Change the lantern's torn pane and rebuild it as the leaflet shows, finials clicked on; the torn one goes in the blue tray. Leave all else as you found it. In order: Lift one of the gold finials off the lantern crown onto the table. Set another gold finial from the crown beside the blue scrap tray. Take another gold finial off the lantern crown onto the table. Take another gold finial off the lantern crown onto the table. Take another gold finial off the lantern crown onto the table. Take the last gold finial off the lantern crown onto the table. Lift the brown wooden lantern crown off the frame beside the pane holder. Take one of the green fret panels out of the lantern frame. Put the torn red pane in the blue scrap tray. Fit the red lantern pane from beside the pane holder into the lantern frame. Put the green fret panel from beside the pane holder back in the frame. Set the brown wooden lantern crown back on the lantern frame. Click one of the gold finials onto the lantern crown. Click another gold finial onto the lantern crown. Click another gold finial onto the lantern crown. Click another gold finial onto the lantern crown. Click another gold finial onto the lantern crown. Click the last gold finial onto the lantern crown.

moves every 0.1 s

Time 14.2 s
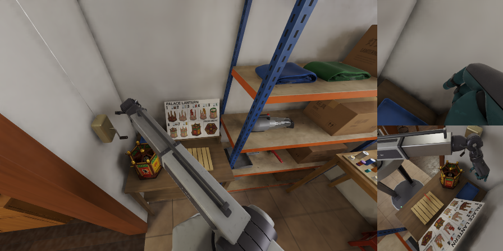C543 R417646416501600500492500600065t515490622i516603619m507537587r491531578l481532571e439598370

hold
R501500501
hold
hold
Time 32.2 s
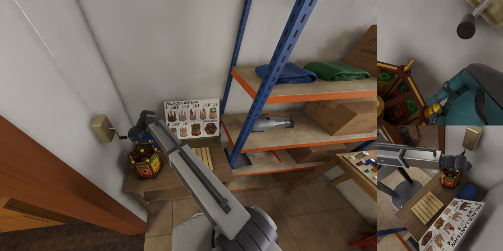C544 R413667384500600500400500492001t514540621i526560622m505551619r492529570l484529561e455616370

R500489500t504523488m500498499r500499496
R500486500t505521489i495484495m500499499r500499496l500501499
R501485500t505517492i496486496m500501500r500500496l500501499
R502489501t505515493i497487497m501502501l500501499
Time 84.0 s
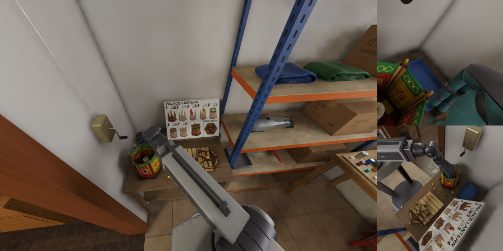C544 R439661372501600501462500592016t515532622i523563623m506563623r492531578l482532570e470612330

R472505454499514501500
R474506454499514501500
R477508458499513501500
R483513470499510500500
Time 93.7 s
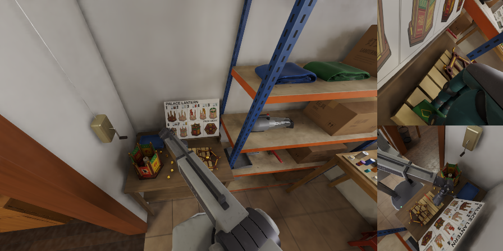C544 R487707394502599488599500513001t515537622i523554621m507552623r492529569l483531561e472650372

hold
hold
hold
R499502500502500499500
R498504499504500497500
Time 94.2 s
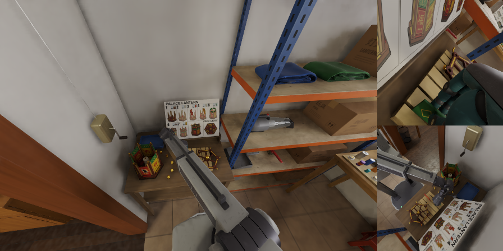C544 R487707394502599488599499513001t515537621i523554621m507552623r492529569l483531561e471651371

R499505498506500498500
R500504498506500500500
R501503498506500500500
R501503498505500500500
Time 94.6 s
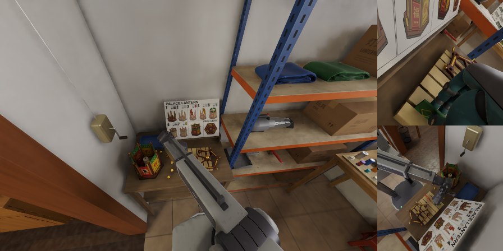C544 R487709393505600498599496513001t515537621i523554621m507552623r492529569l483531561e470653367

hold
hold
hold
R501500501t500502499i500499500m500498499
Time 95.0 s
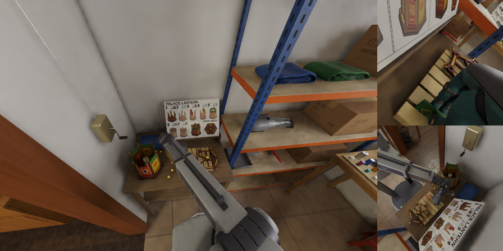C544 R487709393504600500599496513001t515537622i523554621m507552623r492529569l483531561e471653365

Rt499500500i499500500m500501500r500501500
Rt500499500i500501500r500501500
Rm500501500r500499500
Rt500499500i501501500m500501500r500499500
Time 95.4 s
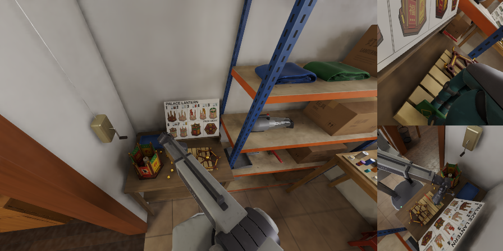C544 R487710393504600500599496513004t515536622i523555621m507554623r492529570l483531562e471654365

Rt500499500i500502500m500501500
Rt500495500i501506501m500505500
Rt500494500i500511502m500510500r500501503l500500504
Ri500510502m500511500r499502505l500500505
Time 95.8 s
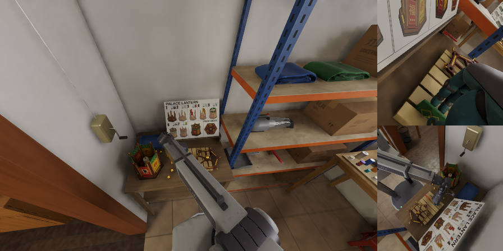C544 R487710393504600500599496513016t515531622i524563622m507561623r492529572l483531564e471654365

Ri500507501r499502505l500500505
Rl500500504
Ri500501500r500501503
R501493501i500499500l500501502
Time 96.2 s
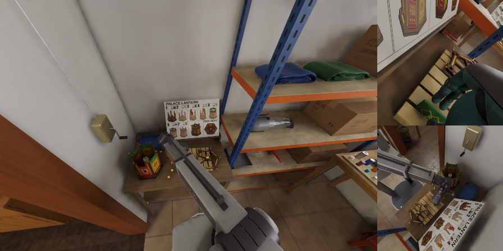C544 R487709393504600500599496513023t515529622i524568623m507566623r491531577l483531568e471654365

R501480501500498500500
R497470497499493500500l500501501
R489466492498486499500i500499500l500501502
R482466487498482498500
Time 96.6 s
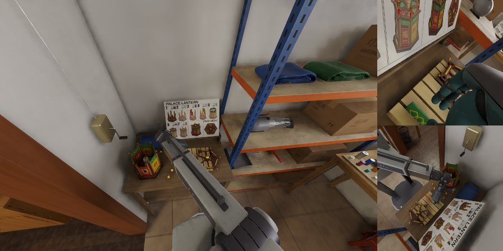C544 R484697390505600499596495527022t515529622i524566623m507567623r492531578l482532570e470644361

R479467485498481498500
R478469484498481499500
R477469483498481499500
R476469483498481498500
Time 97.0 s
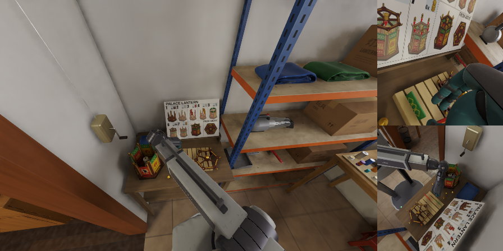C544 R474683383509600498585494553022t515529622i524566623m507567623r492532579l482532570e465633349

R475469483498480498500
R476471483498481499500
R476471483498481499500
R475472482498481499500
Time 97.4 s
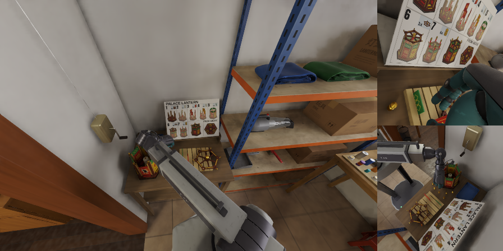C544 R464672377511599498569493572022t515529622i524566623m507567623r492532579l482532570e460622337

R473473481497481499500
R472477480497481499500
R470482480498481499500
R469489478498481499500
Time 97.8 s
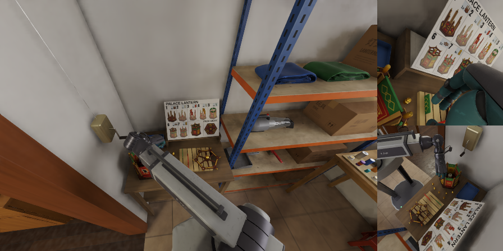C544 R450661367515599499542495590022t515529622i524566623m507567623r492532579l482532570e455614326

R467497476498481499500
R466503476498481499500
R466505476497481499500
R467507477497481499500
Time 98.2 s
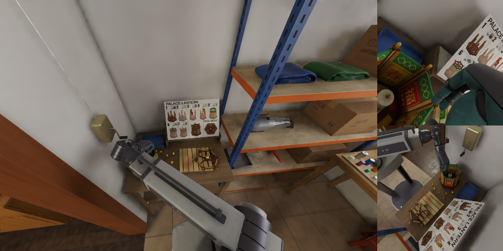C544 R436662356517598500515497599022t515529622i524566623m507567623r492532579l482532570e449613316

R467509477498481499500
R473513481498482499500
R482518488498485500500
R491516494498490500500
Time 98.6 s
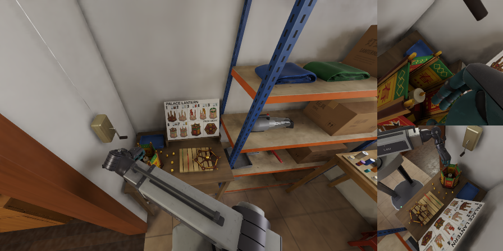C544 R425668349519598503491499600022t515529622i524566623m507567623r492532579l482532570e444617309

R497509498499495500500
hold
hold
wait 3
R502499502
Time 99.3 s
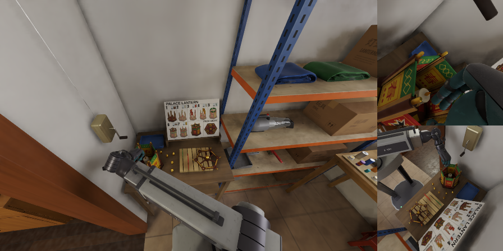C544 R425669348519598503488500599022t515529622i524566623m507567623r492532579l482532570e444619308

hold
hold
hold
R501507501t500503500i500498500m499496500
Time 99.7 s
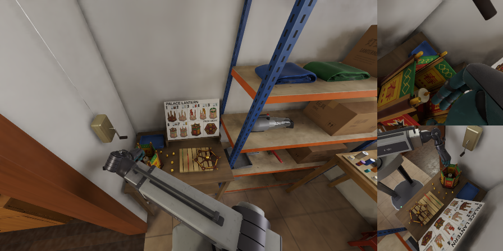C544 R425669348519598503488500599022t515529622i524566623m507566623r492532579l482532570e445619308

R501516501499501501500t500504500i500496500m499494500
R501523501t500504500m500494500
R501527501t500504500i500496499m500494499
R501527501t500504500i500496499m500494500
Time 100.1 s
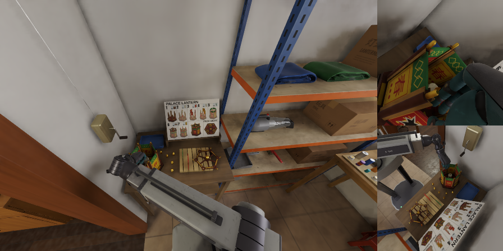C544 R425680348518598502489500599010t515534622i524561622m506559623r492532579l482532570e445626309

R501524501m500495500
R501518501t500503500i500499500m500495500
R501511501t500504500m500495500
Rt500504500
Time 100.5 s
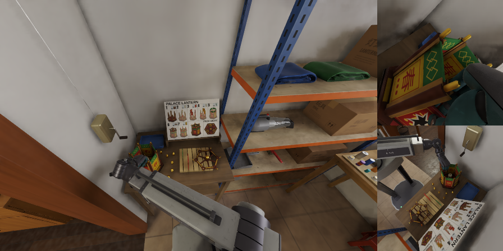C544 R425686348518598502489500599004t515537622i524559622m506554624r492532579l482532570e445632309

R500501501t500499500m500500499
hold
Rm500500499
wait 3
Rt500503500i500503501
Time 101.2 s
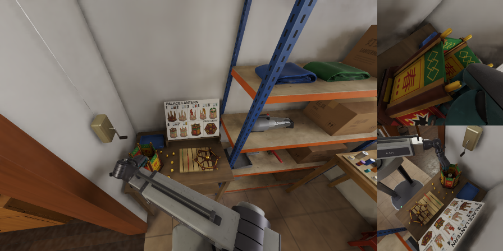C544 R425687348518598502489500599006t515536622i524559622m506554623r492532579l482532570e444633309

Rt501507498i499501500m500497499r500499497l500500498
Rt501507498r500499496l501499497
Ri500498500m499496499r500499496l501499496
Rm499496498r500499496l501499496
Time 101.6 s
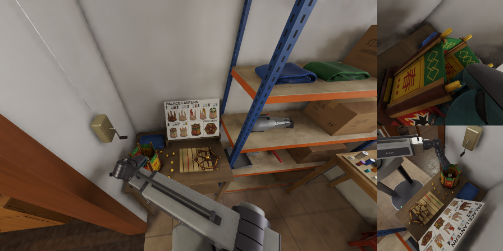C544 R425687348518598502489500599004t515538622i523560622m506554623r492531575l483531566e444633309

Rr500499496
Rr500499496l501500497
Rr500499496
Rr500499496l501500498
R501498501
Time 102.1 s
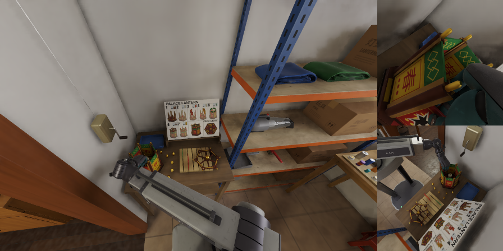C544 R425686348518598502489500599003t515538622i524559622m506553623r492529570l483531562e445633309

R501496501
R501490501
R501481501
R501471501
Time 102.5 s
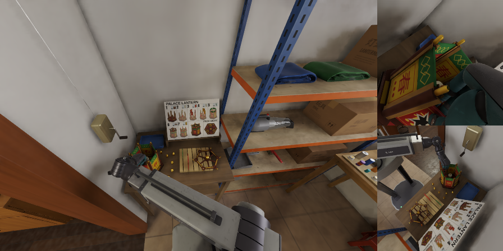C544 R425681348518598502489500599003t515538622i524559622m506553623r492529570l483530561e445629309

R501459501
R501450501t500506498m500496499r500500498
R501447501
R501448501
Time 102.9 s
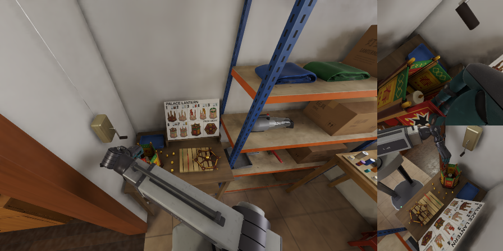C544 R425660348518598502489500599003t515538622i524559622m506554623r492529569l483530561e445613309

R501452502
R501459502i500499500m500494498r500501498
R501469501
R501479501
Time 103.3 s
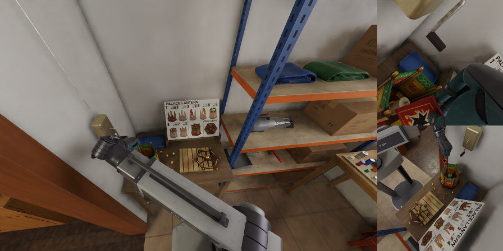C544 R425644348518598502489500599002t515539622i524559622m507552623r492530569l483530561e445599309

R501490501m499496498
hold
hold
R505496513499503501500
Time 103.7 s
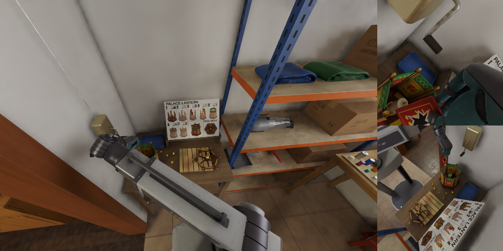C544 R425642349518598502490500599002t515539622i524559622m506552623r492530568l483530561e444597309

R509491527497508502500
R513486540496512504500
R514484547496514505500
R512485552495516505500
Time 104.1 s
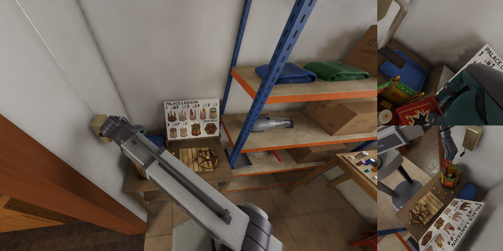C544 R430636365512599493508506599002t515539622i524559622m506552623r492530568l483530561e445591324

R508489554495516505500
R504493556496516505500
R501496556496516505500
R497500555496516505500
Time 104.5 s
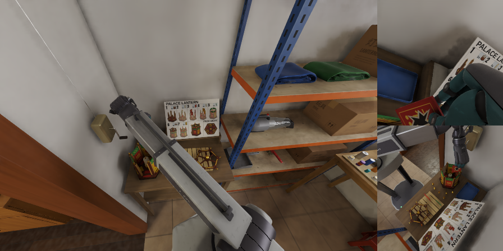C544 R430634388501599484530515594002t515539622i524559622m506552623r492530568l483530561e443586349

R495505554495516505500
R493515549496515505500t498505499i499498500m500496498
R492526545496515505500
R491536536496516505500
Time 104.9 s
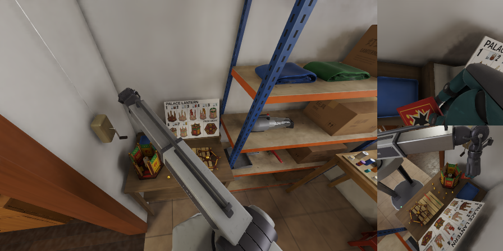C544 R426642408490597477550525583001t515539622i523558622m507552623r492530568l483530561e438589373

R490543528496516505500
R490548520496516505500
R490549515495516505500
R491551512495516505500
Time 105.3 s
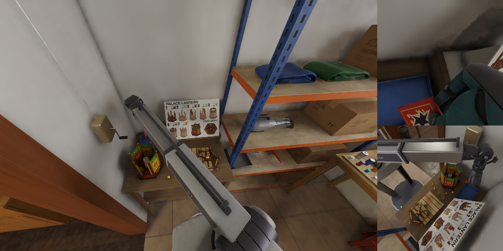C544 R422660415479594475564533569001t515539622i523558622m507552623r492530568l483530561e433605387

R491551511496515505500
R492550510496515505500
R493549509496515505500
R496543506497511504500
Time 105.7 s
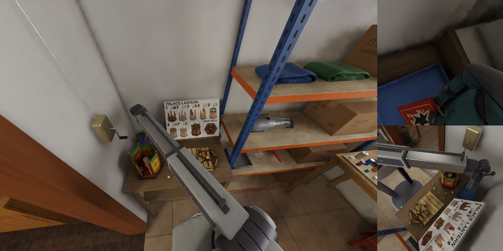C544 R417685419466590475576543549001t515539622i523558622m507552623r492530568l483530561e431623395

R499536502498507503500i501500500m499495497
R500528500
R501520500
R501511501500500500500
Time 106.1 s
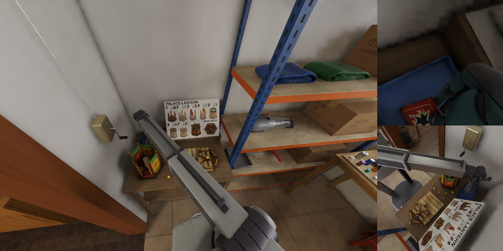C544 R417696419463590475577544545002t515539622i524559622m506552623r492530568l483530561e431635396

hold
hold
R501500500
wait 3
R500500499
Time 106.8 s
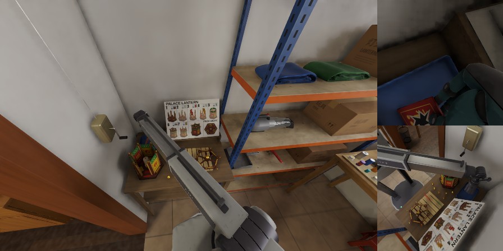C544 R417696420463590475577544545002t514539622i524559622m506552622r492530568l483530561e431635397

hold
hold
hold
R503501500t500503499m500498499r500500499
R505503499t501500500m500501500r500500501l499500500
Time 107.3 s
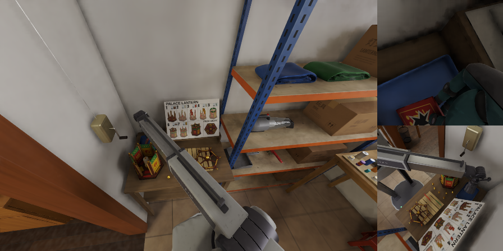C544 R417696419463590475577544545002t515539622i524559622m506552623r492530568l483530561e431636396

R506504499t500499500i500501500r499500500l499500500
R507505499r500500499l501500500
R512511501t499499500i500502501m500501500r500500499l501500500
R517517503t499498500
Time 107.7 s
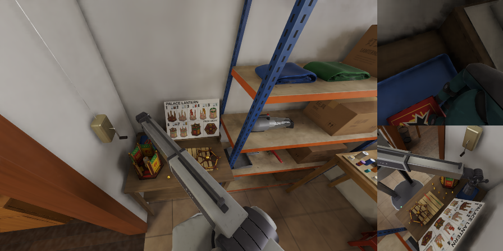C544 R420699419463590475577544545005t515537623i524560622m506554623r492530568l483530561e434638396

R517520503t500495500i500505501m500505500r500500501l500500501
R515521503t500491499i500508500m500511499r500500503l500501505
R512520502t500490499i500512501m500513500r499501504l500501506
R510517502i500510500m500511500r499502505l500501504
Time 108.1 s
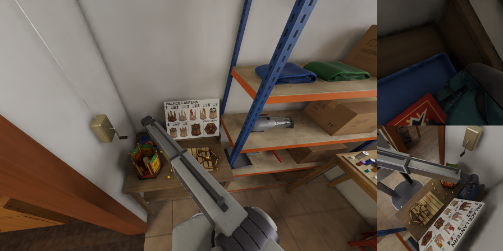C544 R426708420463589475577545545022t515529622i524569624m506564623r492530572l482531564e440646396

R509509502i500505500r499501503l500501502
R509502502t501498500i500499499r500501503l500501502
Ri500496499r500500502l500501502
R503499500r500500502l500501502
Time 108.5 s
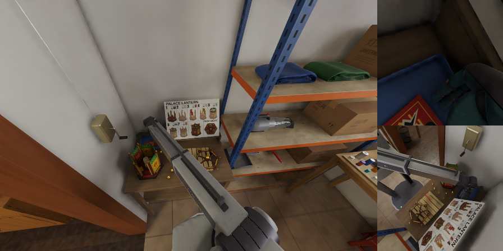C544 R429710420463589475577545545031t515525622i524571623m506570623r492531576l482532567e442648397

Rl500501502
Rr500500501
R500497501t500501500i500501500m500499500r500500501l500500503
R500486501t500504500i500498500m500495500
R502474498
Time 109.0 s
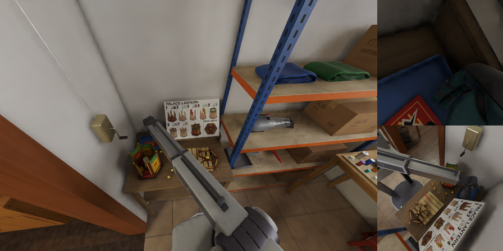C544 R429708420463590475577544545028t515526622i524570623m506569623r492531578l482532570e442646397

R509466490500503497500t500504500m500495500
R517464480499505494500t500504500i500497500
R525469471499506493500
R531474465499507492500i500497500
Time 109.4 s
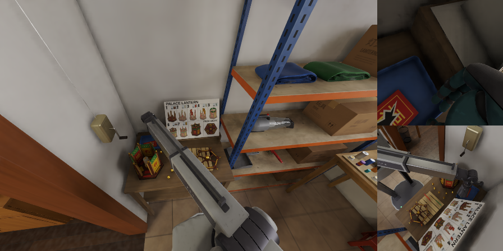C544 R434695415467591477582540541020t515530622i524567623m506564623r492531578l482532571e445634389

R533478462499507492500i500497500
R532479462499507492500t500502499i500501500m500498499r500500499l501500500
R533480461499507491500t500505499i499500500m500496499r500499496l501499497
R534480462499507491500t499500500i500499500m501500500r500500499l501500500
